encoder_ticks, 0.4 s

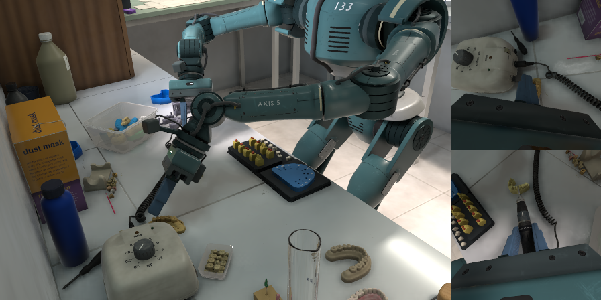R joints 75 39 -79 102 -103 55 3, 523 -39 55, 32 54 -77, 86 -51 1, 25. L joints 83 29 -86 61 52 -57 20, 731 236 57, 67 10 -74, -25 -90 -35, 0. Torso joints 265. Base. Camera 895 838 515, -41 -77 -49, -87 50 -6
2903,2487,1150,3209,874,2670,2082,25,2988,2374,1072,2747,2641,1396,2278,0,265,0,0,2048

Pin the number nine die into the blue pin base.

2897,2488,1147,3211,867,2666,2084,0,2991,2376,1074,2752,2642,1390,2279,0,265,0,0,2048
